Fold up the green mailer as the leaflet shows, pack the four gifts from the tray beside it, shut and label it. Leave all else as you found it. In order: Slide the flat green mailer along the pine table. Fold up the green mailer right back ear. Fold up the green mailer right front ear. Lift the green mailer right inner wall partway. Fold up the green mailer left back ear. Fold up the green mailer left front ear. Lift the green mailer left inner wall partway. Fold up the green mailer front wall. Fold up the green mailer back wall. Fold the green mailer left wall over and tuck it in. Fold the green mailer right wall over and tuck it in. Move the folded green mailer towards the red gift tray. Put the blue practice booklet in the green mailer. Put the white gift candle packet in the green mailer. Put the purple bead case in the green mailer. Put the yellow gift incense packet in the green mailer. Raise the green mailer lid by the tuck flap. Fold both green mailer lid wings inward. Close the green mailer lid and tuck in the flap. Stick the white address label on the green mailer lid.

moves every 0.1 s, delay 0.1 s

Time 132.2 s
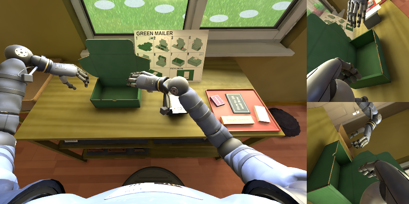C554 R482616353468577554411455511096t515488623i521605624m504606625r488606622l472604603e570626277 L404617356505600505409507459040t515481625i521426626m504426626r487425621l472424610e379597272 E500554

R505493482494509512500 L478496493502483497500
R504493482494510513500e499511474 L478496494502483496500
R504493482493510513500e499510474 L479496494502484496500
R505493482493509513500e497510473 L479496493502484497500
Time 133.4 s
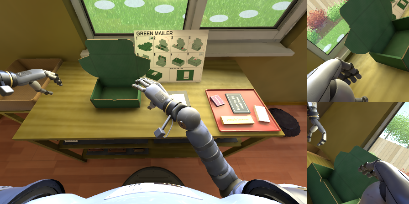C554 R486608333450571550450429550096t515488623i521605624m504606625r488606622l472604603e568636250 L381613350511598518452521415040t515481625i521426626m504426626r487425621l472424610e372598249 E500554

R500500500 L500500500
hold
hold
R500500500
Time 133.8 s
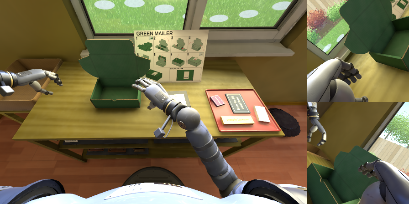C554 R486608333450571550450429550096t515488623i521605624m504606625r488606622l472604603e568636250 L381613350511598518452521415040t515481625i521426626m504426626r487425621l472424610e372598249 E500554

R500498498 L500499499
R500497497 L500498498
hold
hold
hold
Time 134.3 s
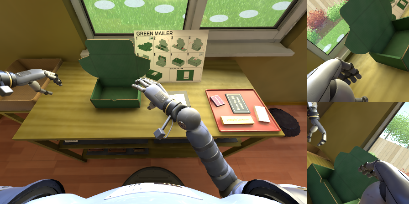C554 R486607332450571550450429550096t515488623i521605624m504606625r488606622l472604603e568636249 L381612349511598518452521415040t515481625i521426626m504426626r487425621l472424610e372598249 E500554

E498500
E483498
E457494
L500500500 E433490
E425489
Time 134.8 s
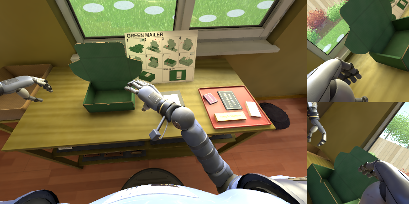C553 R472607329444571543443429542096t515488623i521605624m504606625r488606622l472604603e565636259 L365613331508598520465521409040t515481625i521426626m504426626r487425621l472424610e372599230 E492553

E441492
hold
hold
hold
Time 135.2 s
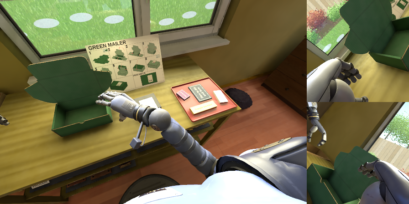C552 R453608322436571530436429530096t515488623i521605624m504606625r488606622l472604603e558637272 L348613302504598521484521404040t515481625i521426626m504426626r487425621l472424610e375599204 E480552

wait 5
Rr500496500
Ri501500500m501500500r500474498l501486506
Ri502500500m502500500r501442478l505454502
Rr502441453l507438477
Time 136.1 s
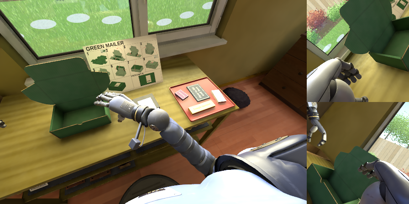C552 R453608322436571530436429530096t515488623i522605624m504606625r487589622l473595607e558637272 L348613301504598521484521404040t515481625i521426626m504426626r487425621l472424610e375599204 E480552

Rr502464449l505452453
Rr502490466
Rl500500479
Rr500501497l500501493
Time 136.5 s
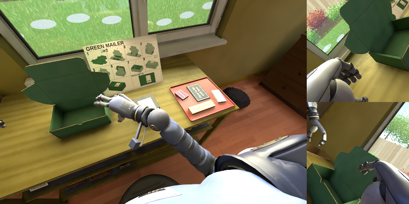C552 R453608322436571530436429530096t515488623i523605624m506606625r490540570l478537568e558637272 L348613301504598521484521404040t515481625i521426626m504426626r487425621l472424610e375599204 E480552

Rr500500498l500501497
Rl501500498
Rr500500499l501500498
hold
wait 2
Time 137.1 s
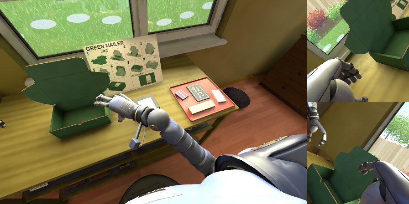C552 R453608322436571530436429530096t515488623i523605624m506606625r490540566l479539559e558637272 L348613301504598521484521404040t515481625i521426626m504426626r487425621l472424610e375599204 E480552

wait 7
R510501505499498498500
R520503511499496496500
R530504518499495495500
R538505522499493494500
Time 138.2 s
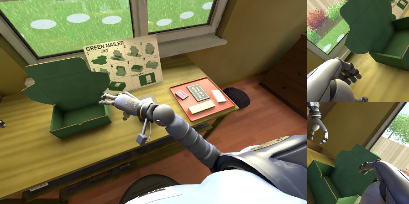C552 R461609326438574526431433527096t515488623i523605624m506606625r490540566l479539559e569633280 L348613301504598521484521404040t515481625i521426626m504426626r487425621l472424610e375599204 E480552

R541505524499492492500
R542505525499492492500
R542505525499492492500e548461522
R542506524499493492500
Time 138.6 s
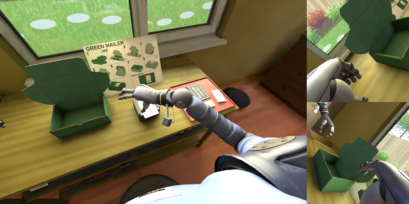C552 R480612337445582518420442519096t515488623i523605624m506606625r490540566l479539559e592616294 L348613301504598521484521404040t515481625i521426626m504426626r487425621l472424610e375599204 E480552

R541506524499493492500
R541505524499492492500
R541505524498492492500
R541505524498492492500
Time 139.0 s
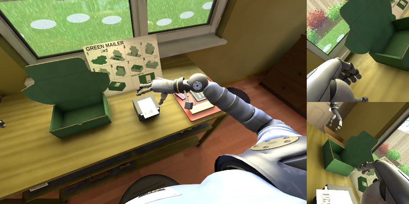C552 R499615347454588511412453510096t515488623i523605624m506606625r490540566l479539559e605602298 L348613301504598521484521404040t515481625i521426626m504426626r487425621l472424610e375599204 E480552

R541505524499492492500
R541505524499492492500
R541506524499492492500
R541506524499492492500
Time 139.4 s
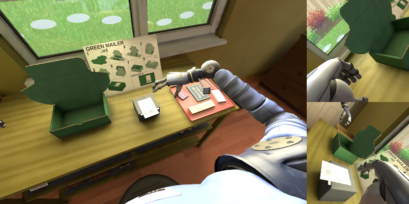C552 R517617358464593505407464500096t515488623i523605624m506606625r490540566l479539559e608596300 L348613301504598521484521404040t515481625i521426626m504426626r487425621l472424610e375599204 E480552

R541506524499493492500
R541506524499493492500
R541507524499492491500
R541507524499492491500
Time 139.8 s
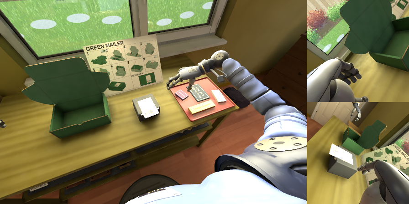C552 R536620369475597500404475489096t515488623i523605624m506606625r490540566l479539559e605592306 L348613301504598521484521404040t515481625i521426626m504426626r487425621l472424610e375599204 E480552

R540510523499492491500
R539514523500492491500
R538518522501492491500
R537521521502493492500
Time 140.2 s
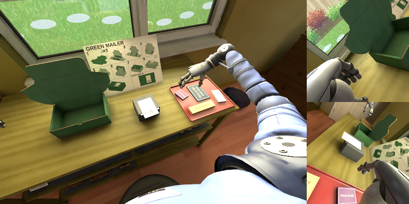C552 R552625378486599497403485478096t515488623i523605624m506606625r490540566l479539559e601590312 L348613301504598521484521404040t515481625i521426626m504426626r487425621l472424610e375599204 E480552

R534524520502493492500
R530523517502493492500
R522518513502495494500
R515513509501496496500
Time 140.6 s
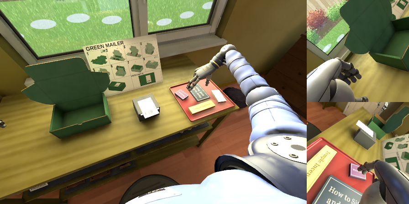C552 R568635386497600499406496467096t515488623i523605624m506606625r490540566l479539559e592586321 L348613301504598521484521404040t515481625i521426626m504426626r487425621l472424610e375599204 E480552

R508507505501498497500
hold
hold
hold
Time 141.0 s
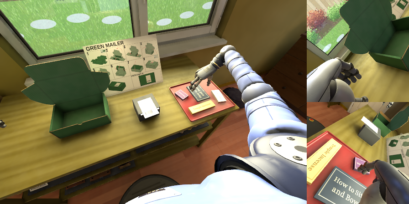C552 R570637387499600499406499466096t515488623i523605624m506606625r490540566l479539559e591586323 L348613301504598521484521404040t515481625i521426626m504426626r487425621l472424610e375599204 E480552

R500507500
R499515500500501500500
R499518500
R500516500
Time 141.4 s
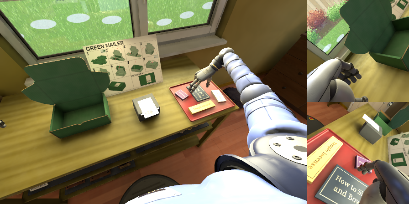C552 R570642387499600499406499467096t515488623i523605624m506606625r490540566l479539559e589587323 L348613301504598521484521404040t515481625i521426626m504426626r487425621l472424610e375599204 E480552

R499514500
R500513499
R500508499
R500502500
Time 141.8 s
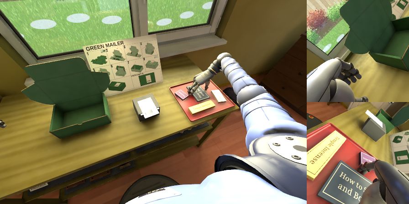C552 R570647387499600500406499467096t515488623i523605624m506606625r490540566l479539559e588588323 L348613301504598521484521404040t515481625i521426626m504426626r487425621l472424610e375599204 E480552

hold
hold
Rt500502501i501499501m501498501
Rt500511502i500490502m500494501
Ri500491501
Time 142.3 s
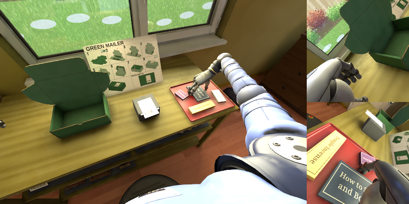C552 R570647387498600500406498467096t515490624i524603625m506606625r490540566l479539559e587588323 L348613301504598521484521404040t515481625i521426626m504426626r487425621l472424610e375599204 E480552

Rt500508501
Rt501500500i500502500m500494500
Rt500499500
Rm500494500
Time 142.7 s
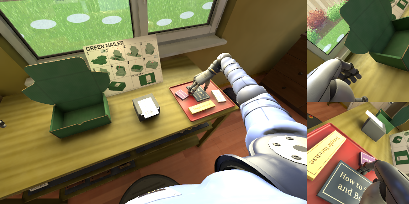C552 R570647387499600500406499466092t515494624i524601625m506602625r490540566l479539559e587588323 L348613301504598521484521404040t515481625i521426626m504426626r487425621l472424610e375599204 E480552

Rm500494500
Rm500494501
Rm500493501
Rt500502501m500498501
Rt500507501i500498500m500496500
Rt500511502i500496501m500495501r500500497l500500498
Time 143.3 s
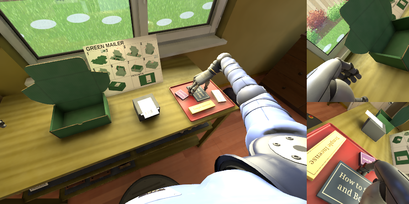C552 R570647387499600500406499466091t515494624i523600626m506599625r490540566l479539559e587588323 L348613301504598521484521404040t515481625i521426626m504426626r487425621l472424610e375599204 E480552

Rm500494501l501500497
Rm500493501r500500497
Rr500500497l501501497
Ri500496501r500500497
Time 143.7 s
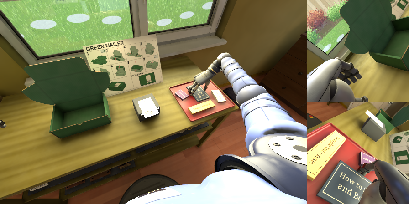C552 R570647387499600500406499466089t515496625i524599626m506599625r490540563l479539557e587588323 L348613301504598521484521404040t515481625i521426626m504426626r487425621l472424610e375599204 E480552

hold
Rr500500497l500500498
hold
hold
R500498500r500501498l500501498
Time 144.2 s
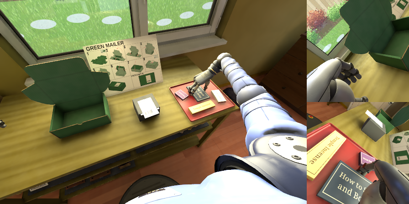C552 R570647387499600500406499466089t515496625i524599626m506599625r490540559l479540553e587588323 L348613301504598521484521404040t515481625i521426626m504426626r487425621l472424610e375599204 E480552

R500491500
R500485500
R501481500r500501499l500501499
R500482500
